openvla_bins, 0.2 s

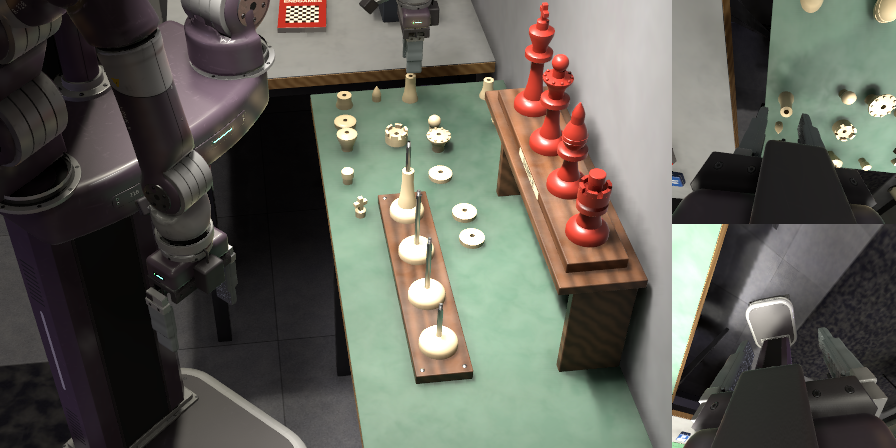R -178 117 1322, 2 75 66, -64 52 -57, 94. L 146 -316 1970, 2 75 66, 7 66 -75, 44. Base. Camera 1163, -2 -75 -66

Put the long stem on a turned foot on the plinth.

128 128 128 128 128 128 255 128 128 128 128 128 128 121 128 128 128
